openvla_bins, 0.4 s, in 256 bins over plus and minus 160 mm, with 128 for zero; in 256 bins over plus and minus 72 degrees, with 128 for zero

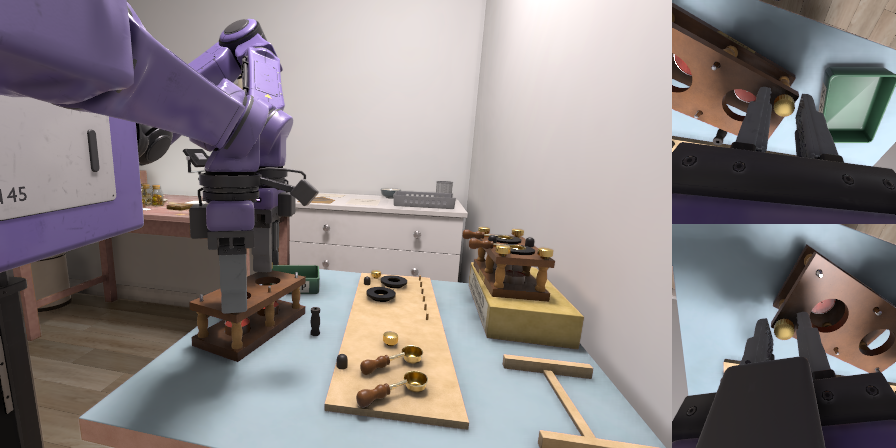R -126 90 456, -2 98 19, -23 -19 95, 27. L -115 61 603, -3 98 20, 12 -19 97, 28. Base. Camera 263, 2 -98 -20

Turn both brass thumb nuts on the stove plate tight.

128 128 128 128 121 127 74 128 128 128 128 121 127 75 128 128 128
